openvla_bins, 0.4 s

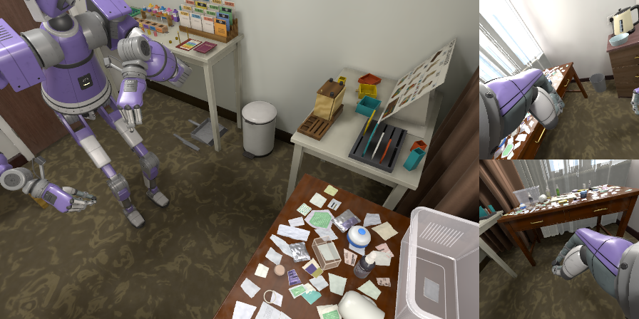R -524 140 977, 57 17 80, 61 56 -55, 2, tips 16 36 124, 16 62 126, 7 44 66, -10 42 58. L -312 -91 804, -4 84 54, -9 -54 84, 0, tips 21 -44 80, 17 -48 124, 6 -44 74, -10 -41 66. Base. Camera 1590, -3 -68 -74

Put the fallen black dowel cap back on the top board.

158 104 68 147 181 132 1 128 128 129 128 128 128 128 129 127 128 129 126 128 128 128 128 128 128 0 128 128 128 128 128 128 128 128 128 128 128 128 128 128 128
